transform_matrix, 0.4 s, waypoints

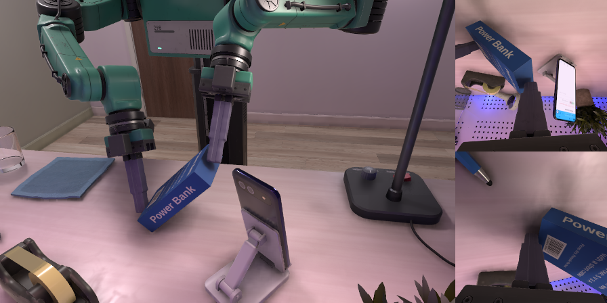R 538 100 23, 38 30 -88, -16 95 26, 0. L 511 242 139, 62 3 -78, -17 98 -10, 0. Camera 890 413 373, -82 -32 -48, -35 94 -4
right matrix: -0.913 -0.155 0.377 0.538 -0.039 0.954 0.298 0.100 -0.406 0.257 -0.877 0.023; gripper: 0.000
left matrix: -0.767 -0.171 0.619 0.511 -0.195 0.980 0.030 0.242 -0.612 -0.097 -0.785 0.139; gripper: 0.000

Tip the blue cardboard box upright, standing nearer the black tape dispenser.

right matrix: -0.914 -0.158 0.373 0.539 -0.019 0.937 0.349 0.091 -0.405 0.312 -0.860 0.021
left matrix: -0.808 -0.162 0.567 0.520 -0.194 0.981 0.004 0.188 -0.557 -0.106 -0.824 0.165
